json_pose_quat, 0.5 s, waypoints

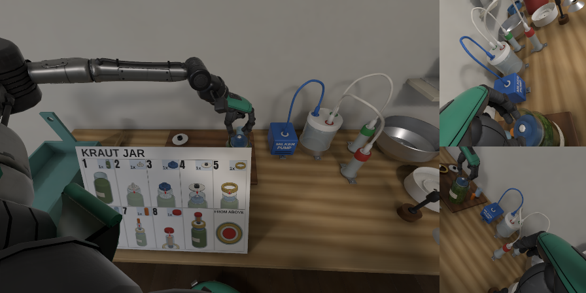R 447 -263 382, 1 0 -100, 71 70 0, 96, tips 15 -12 123, 21 106 124, 4 106 125, -13 107 122, -28 104 102. L 498 215 196, 0 1 -100, -77 64 0, 26, tips 15 -27 125, 24 -67 126, 6 -68 126, -10 -41 64, -22 -40 58. Base. Head 30 42. Camera 103 41 575, 59 37 -72, 50 -87 -4
{"right": {"position": [0.447, -0.263, 0.382], "rotation": [0.004, 0.385, 0.923, 0.001], "gripper": 0.096, "thumb": [0.015, -0.012, 0.123], "index": [0.021, 0.106, 0.124], "middle": [0.004, 0.106, 0.125], "ring": [-0.013, 0.107, 0.122], "little": [-0.028, 0.104, 0.102]}, "left": {"position": [0.498, 0.215, 0.196], "rotation": [0.003, -0.425, 0.905, 0.002], "gripper": 0.026, "thumb": [0.015, -0.027, 0.125], "index": [0.024, -0.067, 0.126], "middle": [0.006, -0.068, 0.126], "ring": [-0.010, -0.041, 0.064], "little": [-0.022, -0.040, 0.058]}, "base": [0.000, 0.000, 0.000], "head": [0.519, 0.741]}

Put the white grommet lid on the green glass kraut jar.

{"right": {"position": [0.447, -0.264, 0.382], "rotation": [0.002, 0.385, 0.923, 0.000]}, "left": {"position": [0.503, 0.275, 0.209], "rotation": [0.003, -0.499, 0.867, 0.006], "gripper": 0.036, "thumb": [0.015, -0.021, 0.125], "index": [0.024, -0.072, 0.126], "middle": [0.006, -0.073, 0.126], "ring": [-0.010, -0.041, 0.065], "little": [-0.021, -0.040, 0.059]}, "base": [0.000, 0.000, -0.001]}
